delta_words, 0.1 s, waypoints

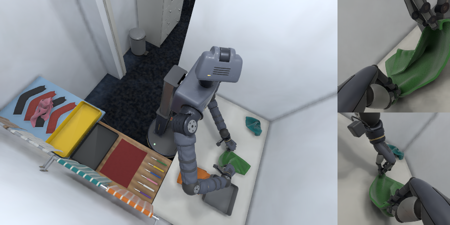R 583 1197 44, 11 99 9, 79 -14 60, 0, tips 16 40 125, 22 53 126, 4 49 126, -12 47 122, -27 49 109. L 670 1267 190, 17 97 -15, -72 23 65, 0, tips 14 -46 122, 22 -49 125, 3 -48 126, -12 -47 122, -28 -49 109. Base. Camera 2085, 11 92 38, 99 -12 0

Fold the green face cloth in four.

R away 1 tipaway 0t506545471i495471485m501484491r500500500l500500500 L left 2 up 27 away 7 tipaway 1 cw 1 tipleft 1t508463474i496526486m503514491r500499500l500500500 B500500500
